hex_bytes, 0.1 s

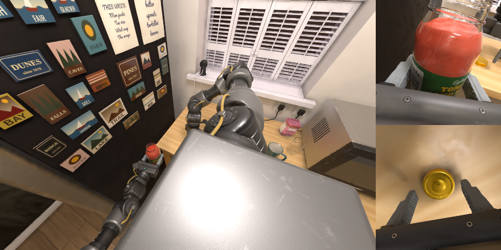R 36 691 508, 0 100 0, 67 0 -74, 75. L -189 651 369, 26 13 96, 97 0 -26, 74. Camera 729, 0 73 68, 100 0 0

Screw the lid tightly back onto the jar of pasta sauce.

80180584580E8107FF57C8008008008008008006A9
